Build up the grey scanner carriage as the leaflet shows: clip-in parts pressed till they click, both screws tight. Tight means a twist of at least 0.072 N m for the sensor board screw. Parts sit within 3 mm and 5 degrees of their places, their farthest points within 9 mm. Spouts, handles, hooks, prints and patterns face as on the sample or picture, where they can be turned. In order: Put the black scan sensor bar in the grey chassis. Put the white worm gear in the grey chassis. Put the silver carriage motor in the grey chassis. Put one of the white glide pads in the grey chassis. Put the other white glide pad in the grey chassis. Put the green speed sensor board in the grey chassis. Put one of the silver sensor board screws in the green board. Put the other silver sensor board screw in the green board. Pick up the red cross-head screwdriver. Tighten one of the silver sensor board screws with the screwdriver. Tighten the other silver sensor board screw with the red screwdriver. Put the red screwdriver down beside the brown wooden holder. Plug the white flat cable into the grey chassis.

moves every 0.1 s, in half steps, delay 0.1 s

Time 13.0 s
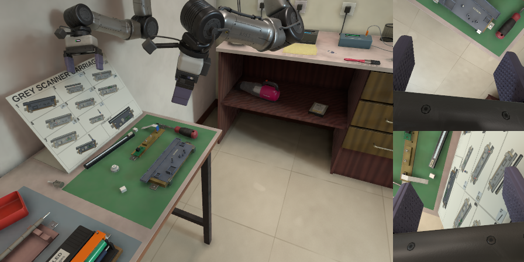C538 R398591461505586449400506500094e438578549 L487580396467594509503492600094e561558444

hold
B501500503
B503500509
B506500519
B510500529
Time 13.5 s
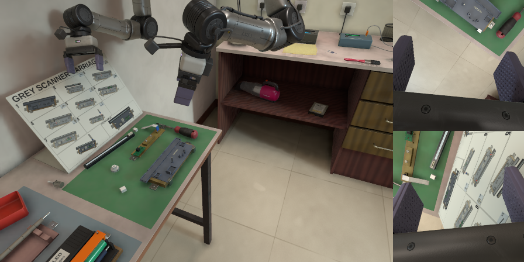C538 R399591459506586450400506498094e438578548 L489580395467594508501492600094e562558444

B514499539
B517499547
B520499555
B522497563
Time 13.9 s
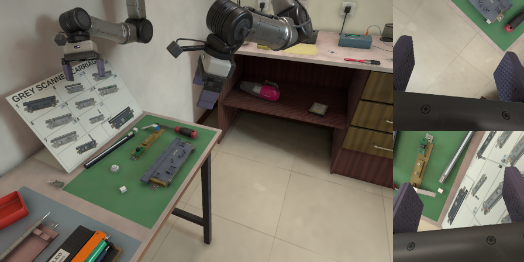C538 R406591442512586451401506487094e434578537 L503580389466594504489492599094e569558446

B524495569
B527494574
B529493578
B529490581
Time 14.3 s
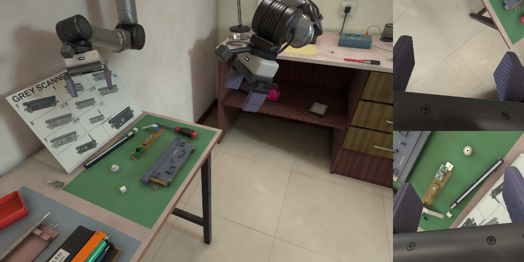C538 R421591415522586454406506466094e429578515 L527580383466594497469492595094e579558453

B529488583
B529487583
B528485583
B526483582
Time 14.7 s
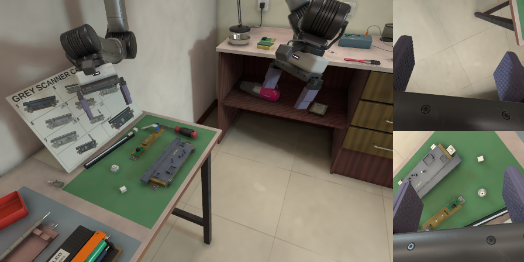C538 R443591389532586461417506445094e427578488 L553580384468594489447492584094e587558463

B524482579
B521482574
B519483569
B516484563
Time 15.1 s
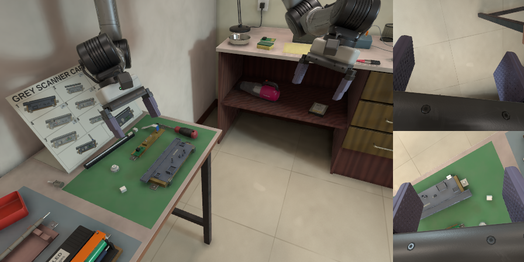C538 R465591371540586469432506427094e427578463 L573580391471594482429492570094e589558477

B513485555
B510487547
B508489539
B506492530
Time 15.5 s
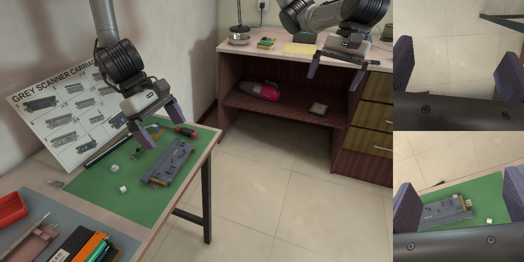C538 R481591363544586476444506418094e430578447 L585580399474594478419492558094e587558487

B504494521
B502497511
hold
hold
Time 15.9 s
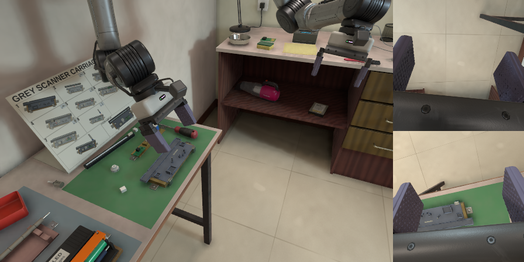C538 R486591361546586478448506415094e432578441 L588580403476594477416492554094e586558491

hold
hold
hold
R491496511491486507500
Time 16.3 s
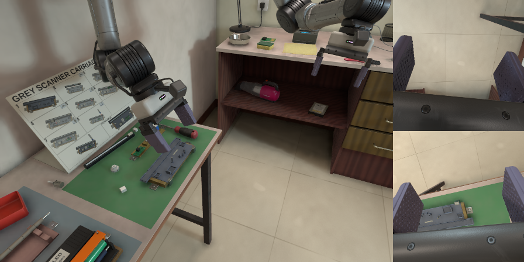C538 R486591361546586478448506415094e432578441 L588580403476594477416492554094e586558491

R481494523480468515500
R470502534473452522500
R465510543467442526500
R460514550466436531500e392480504
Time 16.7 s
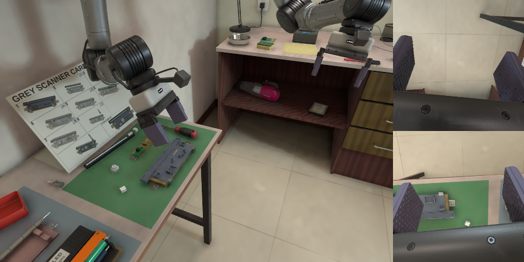C538 R482591367541588476472487405094e423578442 L588580403476594477416492554094e586558491

R456518552464432535500e387472497
R456520550466430535500e392466490
R458520550470430534460e401462487
R458522550470430536460e409458480
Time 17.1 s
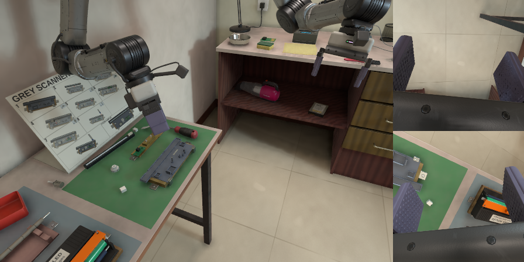C538 R473595378532590471526463411094e400572442 L588580403476594477416492554094e586558491

R458522550473430538460e416454475
R458524550475430540460e423452470
R458524548477428539460
R458524548479428541464
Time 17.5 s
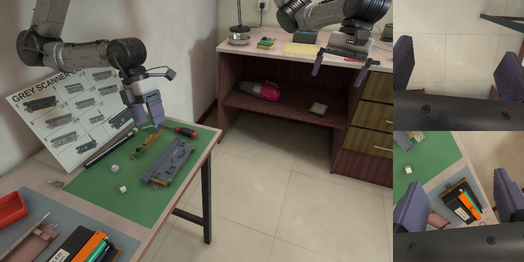C538 R464599388521592467575463446070e382563437 L588580403476594477416492554094e586558491

R458524548481430541500
R460526550483430543500
R458526548485428542500
R458526548490428544500e477468461
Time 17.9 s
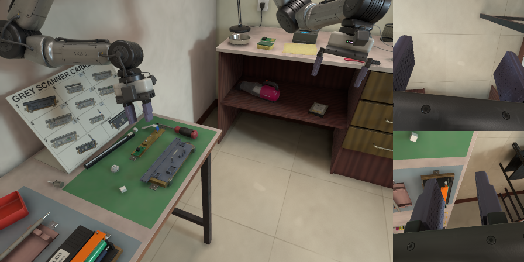C538 R456605399511592463599487497038e371554431 L588580403476594477416492554094e586558491

R458526546490430544500e485474464
R460526546492430545500
R458528548494430547500
R458528548496430547500
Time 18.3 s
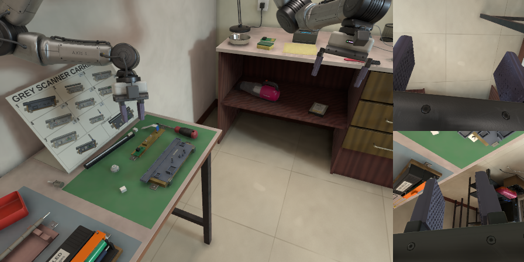C538 R447610409501592460586520547038e367548424 L588580403476594477416492554094e586558491

R460528546500430546500
R458530546502430548500
R457530544502430548500
R458532546504430548500
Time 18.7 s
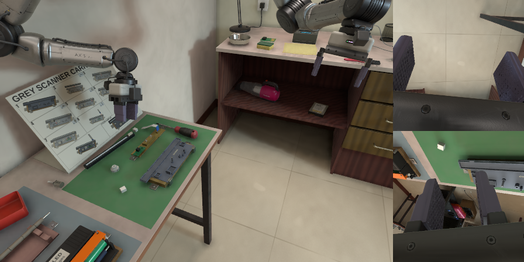C538 R438616419491590458540542581038e367547421 L588580403476594477416492554094e586558491

R459532544506432550500
R459532544509432551500e517512490
R459534542511432551500
R459536538513434551500
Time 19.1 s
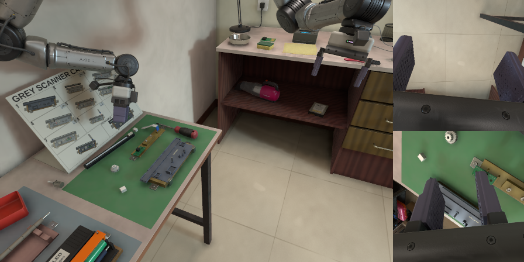C538 R429623428481587455480541589038e369549420 L588580403476594477416492554094e586558491

R458538536515436551500
R462540531516440548500
R467540523516446544500
R475534511515458534500
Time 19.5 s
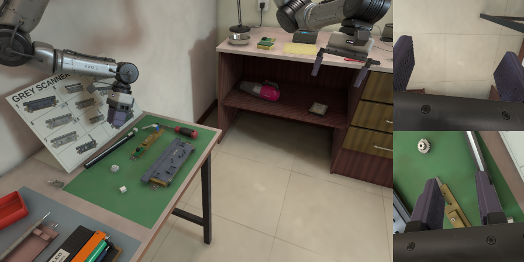C538 R421632435471584453431516571038e373552420 L588580403476594477416492554094e586558491

R484524502511470525500
R492514497506484513500
hold
hold
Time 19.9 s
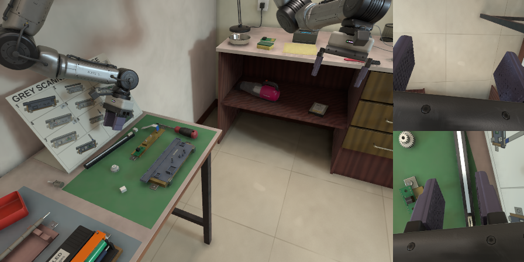C538 R418636436467582453418500557038e376554419 L588580403476594477416492554094e586558491

hold
R493516495
R489534489
R486546484500502500500
R486552482
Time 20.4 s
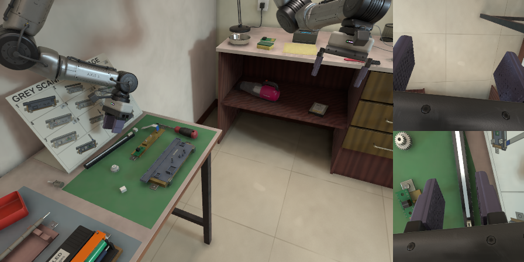C538 R417640435467582453418500557038e376555419 L588580403476594477416492554094e586558491

R483554480
R486550482
R488540483
R490530487
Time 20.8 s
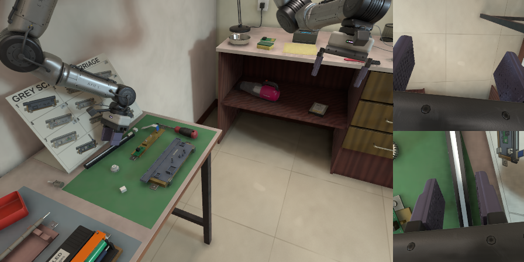C538 R413651431467582453418500558038e379557420 L588580403476594477416492554094e586558491

R495518493
hold
hold
hold
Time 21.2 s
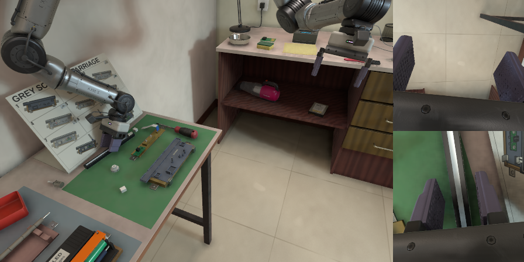C538 R412655429467582453418500558038e380558420 L588580403476594477416492554094e586558491

R498498500
R500496500500500500462
hold
hold
hold
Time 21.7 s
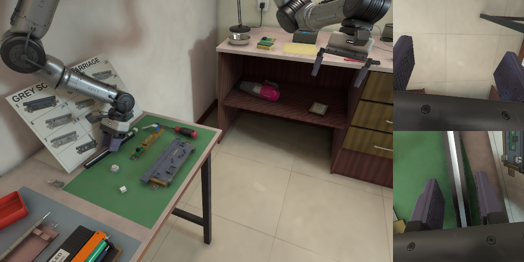C538 R412654429467582453418500558038e380557420 L588580403476594477416492554094e586558491

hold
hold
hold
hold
